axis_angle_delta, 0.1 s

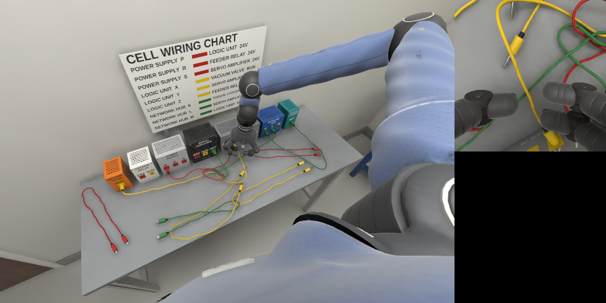R 597 -337 100, 4 4 -100, 59 81 6, 22, tips 0 -23 158, 15 21 160, -15 21 160. Base. Head -26 52. Camera 123 -41 822, 56 -27 -79, -44 -90 0

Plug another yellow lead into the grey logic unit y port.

position: -3.0 0.8 -0.9; rotation: -0.11 0.13 -0.98 15.7; gripper: 2.2; thumb: 0.0 0.0 0.0; middle: 0.0 0.0 0.0
base: 0.0 0.0 0.0
head: -0.1 0.0
